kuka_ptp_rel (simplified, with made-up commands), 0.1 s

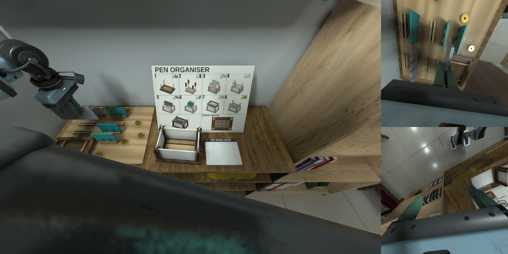R joints 17 120 29 130 -50 90 -132, 290 -321 359, 0 0 -100, 0 100 0, 110. L joints 88 90 -69 106 -90 92 -59, 369 531 169, -1 1 -100, -97 -26 1, 4. Torso joints 471. Base. Head 15 53. Camera 141 19 542, 58 15 -80, 26 -97 0

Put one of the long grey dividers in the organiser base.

L: PTP_REL {A1 -0.15, A2 -1.76, A3 0.60, A4 2.61, A5 -0.18, A6 0.56, A7 4.05}
L: GRIP(0.2)
